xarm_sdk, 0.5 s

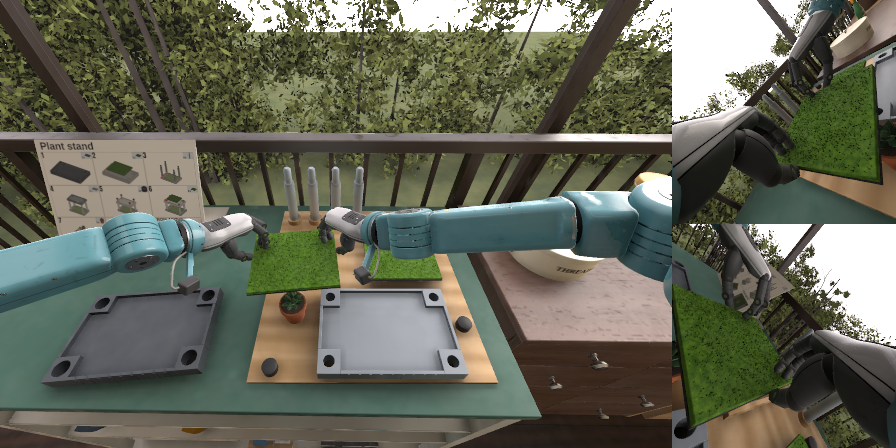R 522 5 138, 25 23 -94, 70 63 34, 22, tips 12 27 124, 24 64 125, 6 64 125. L 506 172 137, 26 -21 -94, -72 61 -33, 23, tips 12 -26 124, 24 -64 125, 6 -64 125. Base. Head 0 44. Camera 141 -4 561, 72 0 -69, 0 -100 0
right.set_servo_cartesian([522.0, 4.6, 137.7, 159.9, -0.2, 131.9])
right.set_gripper_position(199)
right.move_thumb(11.7, 26.7, 124.1)
right.move_index(23.7, 64.2, 125.1)
right.move_middle(6.3, 64.2, 125.1)
left.set_servo_cartesian([506.4, 171.6, 137.1, -160.4, 0.3, -130.0])
left.set_gripper_position(202)
left.move_thumb(12.2, -26.1, 124.4)
left.move_index(23.7, -63.6, 125.3)
left.move_middle(6.0, -64.2, 125.0)
base.move(0.0, 0.0, 0.0)
head.move(-0.1, 43.6)

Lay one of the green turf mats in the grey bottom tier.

right.set_servo_cartesian([520.2, 8.8, 138.8, 159.9, -0.2, 131.9])
right.set_gripper_position(67)
right.move_thumb(15.5, 31.2, 123.4)
right.move_index(23.6, 63.3, 125.1)
right.move_middle(6.3, 63.4, 125.2)
left.set_servo_cartesian([505.4, 172.5, 137.9, -160.1, 0.1, -130.1])
left.set_gripper_position(70)
left.move_thumb(15.7, -31.6, 123.8)
left.move_index(23.7, -63.5, 125.3)
left.move_middle(5.9, -64.1, 125.0)
base.move(-33.1, 97.5, -0.1)
head.move(0.0, 43.6)
